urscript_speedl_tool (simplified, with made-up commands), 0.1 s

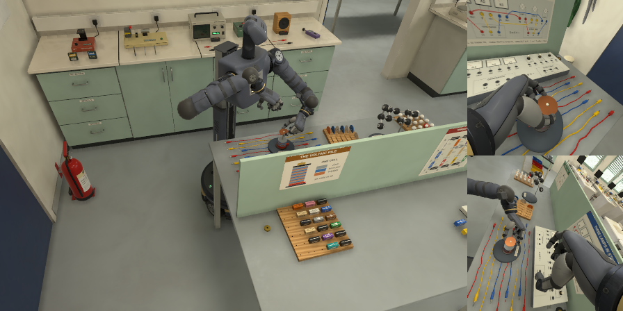R 204 889 1238, 1 99 11, 99 0 -13, 40, tips 15 9 116, 15 85 117, 7 43 74, -10 40 66, -22 39 60. L 322 1109 1338, -72 70 -2, -4 0 100, 29, tips 15 -16 125, 15 -75 125, 6 -45 64, -10 -43 57, -21 -41 52. Base. Camera 1238, 2 70 71, 100 -3 0

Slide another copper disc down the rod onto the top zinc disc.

right: speedl(in_tool([0.000, 0.000, 0.000, 0.00, 0.00, 0.00]), a=5)
right: rq_move(148)
right: set_thumb([0.000, 0.000, 0.000])
right: set_index([0.000, 0.000, 0.000])
right: set_middle([0.000, 0.000, 0.000])
right: set_ring([0.000, 0.000, 0.000])
right: set_little([0.000, 0.000, 0.000])
left: speedl(in_tool([-0.058, 0.000, 0.055, 0.00, 0.00, 0.00]), a=5)
left: rq_move(217)
left: set_thumb([0.000, 0.000, 0.000])
left: set_index([0.000, 0.000, 0.000])
left: set_middle([0.000, 0.000, 0.000])
left: set_ring([0.000, 0.000, 0.000])
left: set_little([0.000, 0.000, 0.000])
set_base([0.000, 0.000, 0.00])
